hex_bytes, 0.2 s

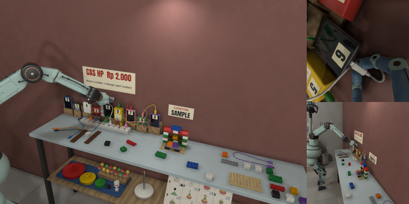R -306 654 1486, 25 58 78, 21 -82 54, 73, tips 0 -107 128, 12 5 136, -12 5 136. Base. Camera 829, 1 39 92, 100 -4 0

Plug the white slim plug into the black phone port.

7FF7F07E8800800800987800800800800800800800800800800800800
